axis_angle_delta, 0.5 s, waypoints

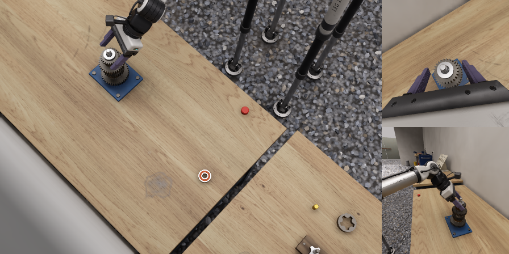R 775 -249 168, 64 -25 -73, -36 -93 0, 78. Base. Camera 1119 390 1528, -24 -20 -95, -69 72 2

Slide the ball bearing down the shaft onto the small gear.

position: -3.2 3.9 1.0
base: 0.0 0.0 0.0
